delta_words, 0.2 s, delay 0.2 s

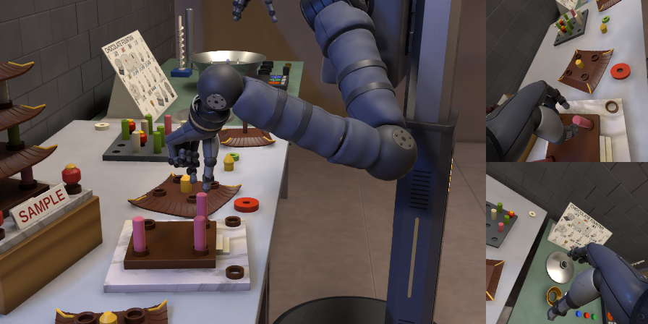R 36 224 1893, 0 100 0, -95 0 32, 96, tips 15 -12 123, 21 106 124, 4 106 125, -13 107 122, -28 104 102. L -78 417 1068, 0 100 0, 53 0 -85, 19, tips 15 -23 125, 15 -71 125, 6 -45 68, -10 -41 61, -21 -39 55. Base. Camera 540, 0 34 94, 100 0 0

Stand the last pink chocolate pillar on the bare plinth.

R right 0 L left 36 up 41 away 71 tipaway 1 cw 3 tipright 1 close 1t499500499i500500500m500501506r500500503l500500503 B500500500
